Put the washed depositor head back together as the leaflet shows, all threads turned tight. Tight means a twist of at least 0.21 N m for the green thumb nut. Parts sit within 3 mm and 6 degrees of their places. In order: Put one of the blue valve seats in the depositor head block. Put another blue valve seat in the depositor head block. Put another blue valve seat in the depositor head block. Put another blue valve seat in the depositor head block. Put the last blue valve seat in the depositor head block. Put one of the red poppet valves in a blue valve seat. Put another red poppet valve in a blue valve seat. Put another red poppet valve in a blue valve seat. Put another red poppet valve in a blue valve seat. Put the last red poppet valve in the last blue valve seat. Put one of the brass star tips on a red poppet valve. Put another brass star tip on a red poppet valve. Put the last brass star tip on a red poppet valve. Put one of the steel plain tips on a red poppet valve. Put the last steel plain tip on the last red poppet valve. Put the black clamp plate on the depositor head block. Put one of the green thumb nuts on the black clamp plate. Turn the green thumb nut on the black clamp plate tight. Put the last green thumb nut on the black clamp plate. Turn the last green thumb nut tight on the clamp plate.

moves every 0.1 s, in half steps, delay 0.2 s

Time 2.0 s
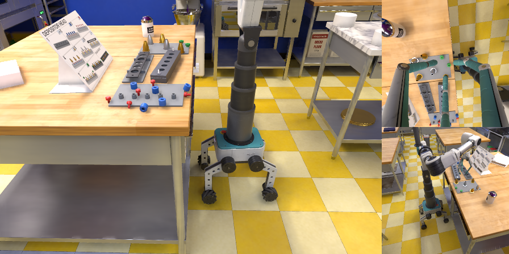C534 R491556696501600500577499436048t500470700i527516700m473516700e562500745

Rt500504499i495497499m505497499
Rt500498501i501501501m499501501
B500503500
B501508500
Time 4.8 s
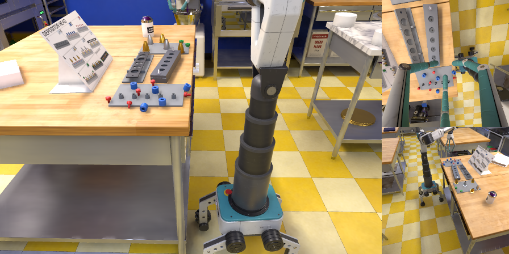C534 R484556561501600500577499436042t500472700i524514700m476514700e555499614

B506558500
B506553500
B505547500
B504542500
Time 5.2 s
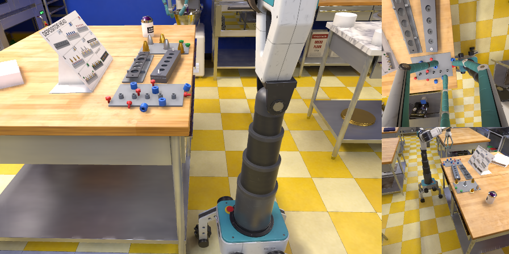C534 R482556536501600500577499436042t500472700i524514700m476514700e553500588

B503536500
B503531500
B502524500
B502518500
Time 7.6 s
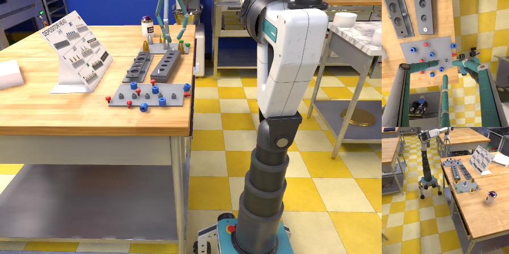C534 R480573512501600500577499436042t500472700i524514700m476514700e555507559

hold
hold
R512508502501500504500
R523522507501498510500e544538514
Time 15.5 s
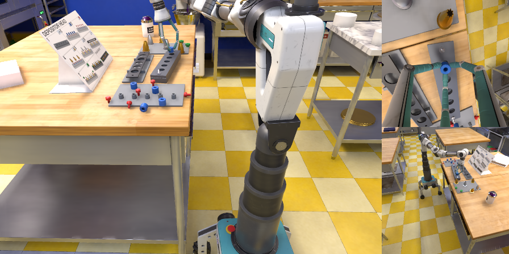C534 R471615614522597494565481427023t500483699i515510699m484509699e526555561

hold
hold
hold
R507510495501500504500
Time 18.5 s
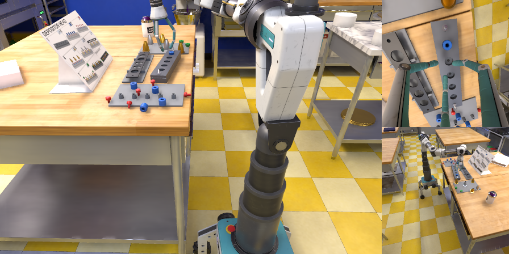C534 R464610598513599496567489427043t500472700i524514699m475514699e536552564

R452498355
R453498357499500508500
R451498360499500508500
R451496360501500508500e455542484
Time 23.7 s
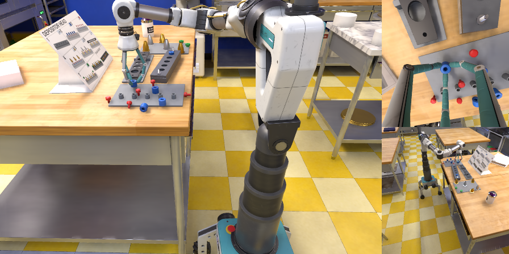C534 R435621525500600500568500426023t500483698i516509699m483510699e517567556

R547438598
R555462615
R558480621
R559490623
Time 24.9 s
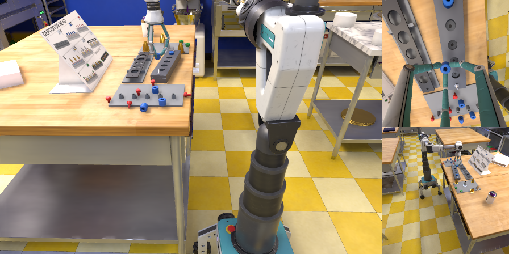C534 R459609576500600500568500426024t500483698i516509699m483510699e547539565

R550516604
R540524577i482492493
R528530550
R516524524
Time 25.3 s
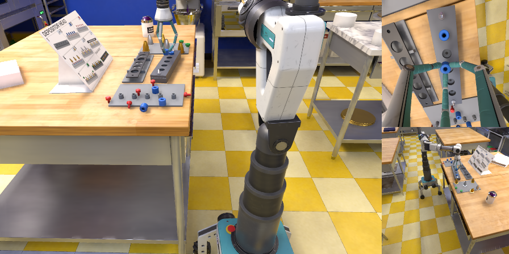C534 R467611595500600500568500426024t500483698i516509699m483510699e552533565

Rt500509497i486492495m514493495
Rt500507498i489493496m511494496
hold
hold
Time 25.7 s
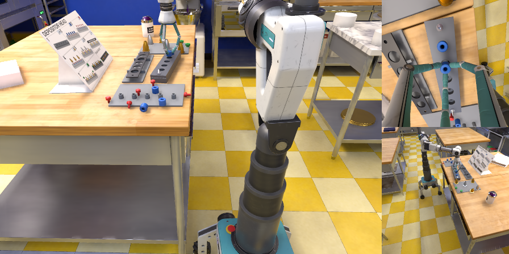C534 R470615600500600500568500426024t500483698i515510699m483510699e553532565

R502508500i488494496
R502518500
R502528500
R502528500t500505498i491495497m509496497
R502518498500500500500t500502499i497498499m503499499
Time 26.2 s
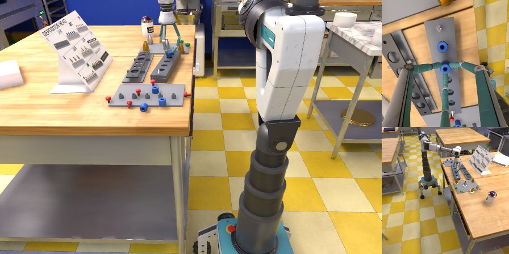C534 R470616600500600500568500426024t500483698i515510699m483510699e553532565

R502508498t500499500i501500500m499500500
Ri501501500m499500500
Rt500498500i501501500m499501500
Rt500498500i502501500m498501500
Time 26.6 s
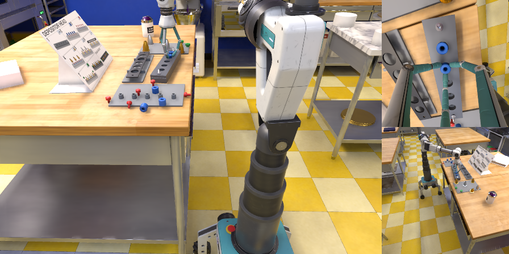C534 R470620600500600500568500426026t500482698i516510699m482511699e552533565

Rt500494500i505503500m495503500
Rt500494501i506503500
Rt500495501
hold
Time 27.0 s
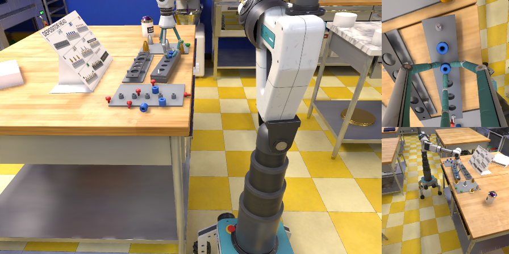C534 R470620600500600500568500426033t500478699i519512699m479512699e552533565

hold
Rt500499500
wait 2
R504478497
R503458493
R500442476e506498499
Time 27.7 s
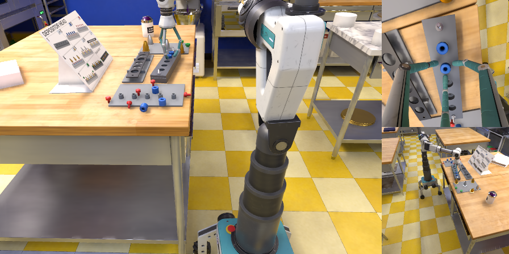C534 R470620600500600500568500426042t500472699i524514699m476514699e552533565

R496438448e510494499
R493450412e512490498
R491464382e512486498
R489478360e506490499
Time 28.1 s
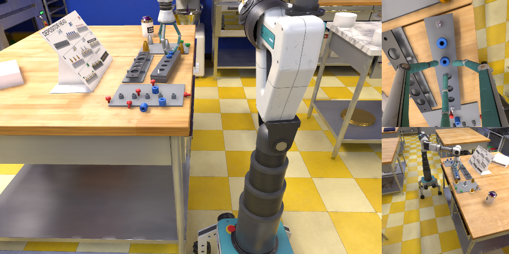C534 R469612596500600500568500426042t500472699i524514699m476514699e554532565

R488488350e500498500
R487494346e492506501
R487496346e482518503
R487498346
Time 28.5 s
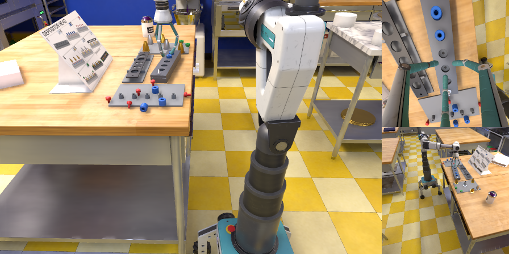C534 R467609575500600501568500426042t500472699i524514699m476514699e556529564

R487498346
R487498346
R487498346
R488500348
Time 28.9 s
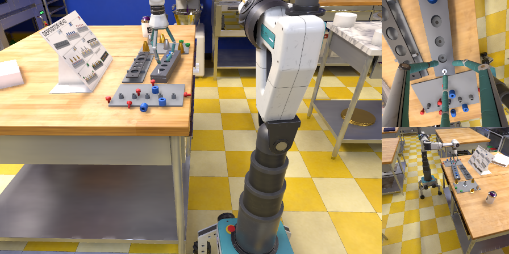C534 R464609551500600501568501426042t500472699i524514699m476514699e553532565

R488506350
R487520358
R489534374
R492546408
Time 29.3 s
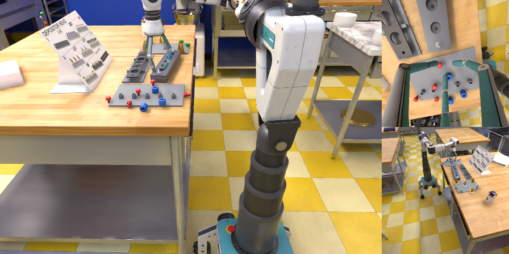C534 R462610528500600501568500426042t500472699i524514699m476514699e543544565

R497548442
R500536472
hold
hold
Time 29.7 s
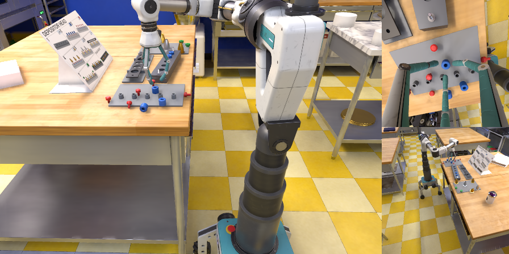C534 R460617514500600500568500426042t500472699i524514699m476514699e533556563

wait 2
R502498498
R502500498
R502512498
R504524499
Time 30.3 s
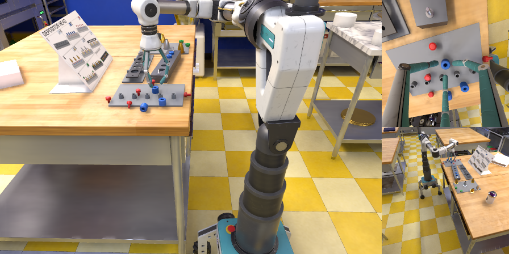C534 R460619513500600500568500426042t500472699i524514699m476514699e532557563

R504530499
R504528499
R502520498
hold
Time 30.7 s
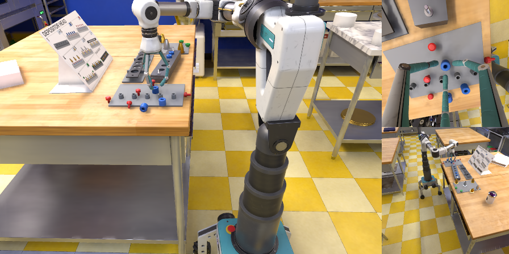C534 R460622513500600500568500426042t500472699i524514699m476514699e533557563

hold
hold
hold
Rt500505500i496498500m504498500
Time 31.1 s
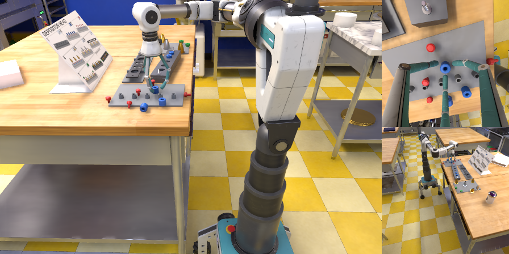C534 R460625513500600500568500426042t500472699i524514699m476514699e533558563

hold
Rt500505500i496497500m504498500
Rt500505500i496497500m504498500
Rt500505500m504498500
Rt500505500i496498500m504498500
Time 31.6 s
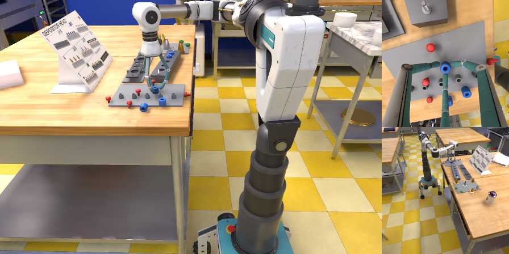C534 R460625513500600500568500426032t500478699i519511699m480511699e533558563

Rt500501500i496498500m499500500
Rt500503499i497498499m503497499
Rt500508497i491494496m511493496
Rt500510497i489493496m514493496
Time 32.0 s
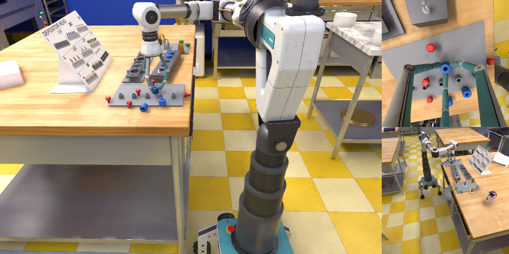C534 R460625513500600500568500426026t500481700i516510700m482511700e533558563

R504486497
R504466499
R504442514
R505420536
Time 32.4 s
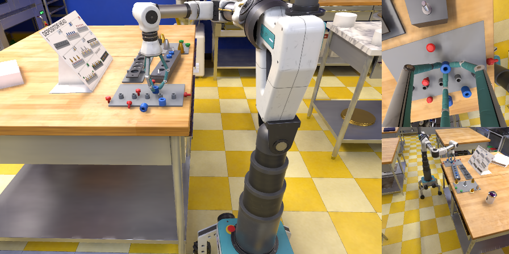C534 R460624513500600500568500426024t500483699i516509699m484510699e533558563

R508418568
R510430598
R514452619
R515472631
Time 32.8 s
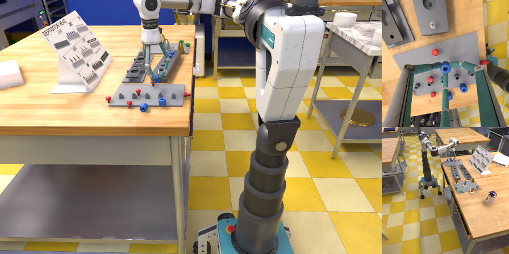C534 R461613520500600500568500426024t500483699i516509699m484510699e536553564

R514486637
R515492639e561432499
R515494639e548448497
R515496639
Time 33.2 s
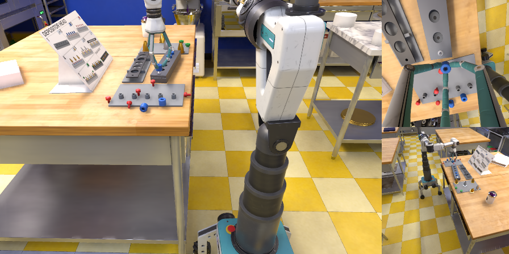C534 R463609540500600500568500426024t500483699i516509699m484510699e547539565

R515498639
R517500639
R516504633
R514510625
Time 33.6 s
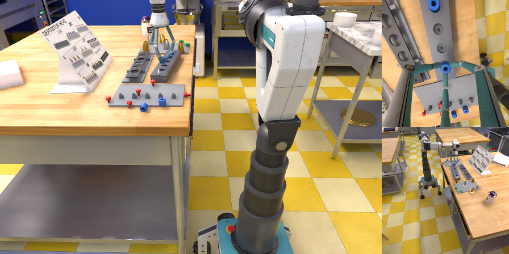C534 R465609563500600499568499426024t500483699i516509699m484510699e554531565

R513522603
R509530572
R506530540
R505518518
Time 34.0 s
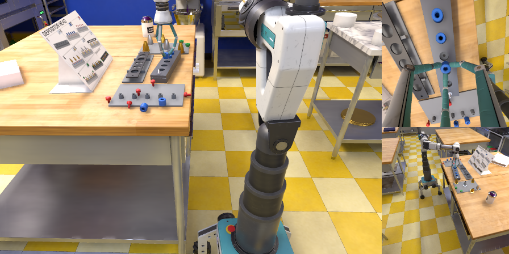C534 R467611582500600499568499426024t500483699i516509699m484510699e555530565

hold
hold
R502498498
hold
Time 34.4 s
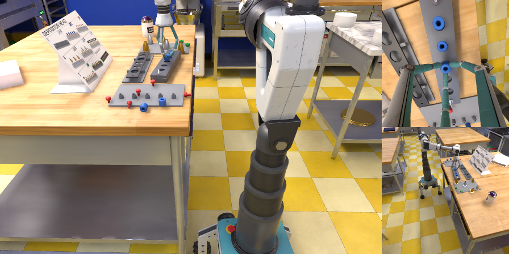C534 R468615586500600500568500426024t500483699i516509699m484510699e555531565

hold
Ri488494496m511492496
hold
R502506498
R502518500
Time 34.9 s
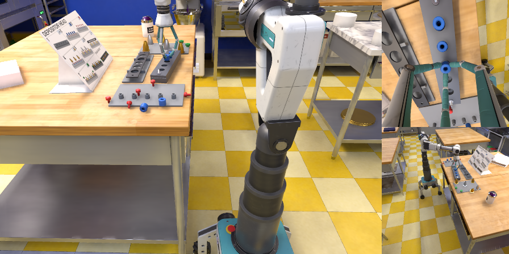C534 R468615586500600500568500426024t500483699i516509699m484510699e555531565

R502526500i489493495m513493495
R502526500t500507498i491494497m510495497
R502518498t500502499i497498499m503498499
Rt500499500i500501500m499500500
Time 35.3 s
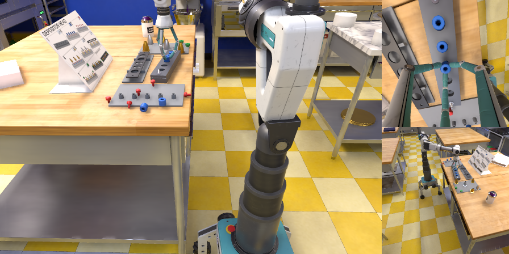C534 R468617586500600500568500426023t500483699i515510699m483509699e554531565

Rt500499500i501501500m499500500
Rt500498500i502501500m499501500
Rt500498500i502501500m498501500
Rt500494500i505503500m495503500
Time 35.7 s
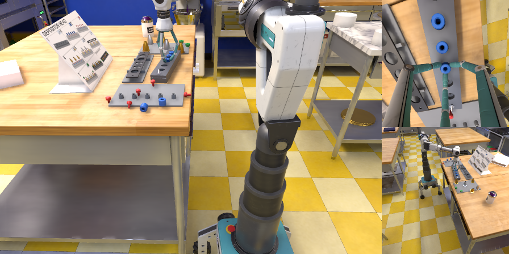C534 R467620586500600500568500426027t500481699i517511699m482510699e554532565

Rt500493500i506503500m495503500
hold
Rt500497500
hold
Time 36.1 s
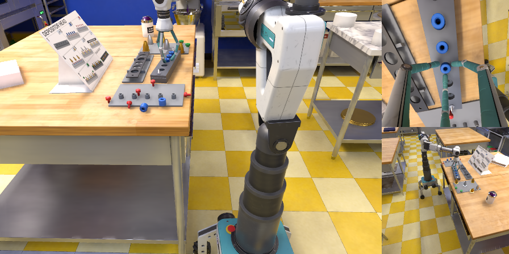C534 R467620586500600500568500426038t500475699i522513699m477513700e554532565

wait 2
R502476498
R501458494
R502442475
R505440449
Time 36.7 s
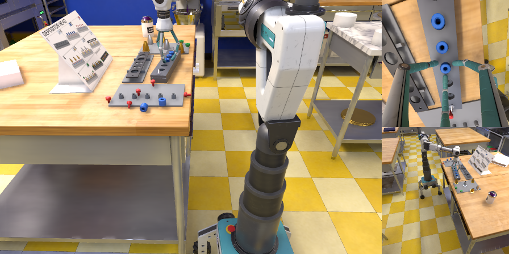C534 R468620586500600500568500426043t500472699i524514699m476514700e554532565

R505450410
R506464380
R508478359e508496499
R508488349
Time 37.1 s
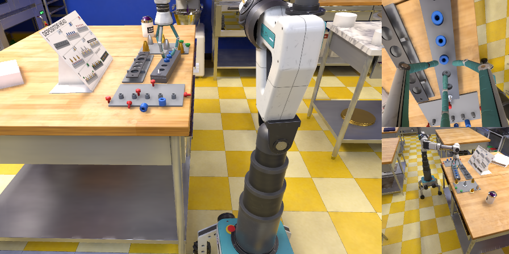C534 R468611580500600500568500426043t500472699i524514699m476514700e556529564

R507494345
R509496345
R509498345
R509498345
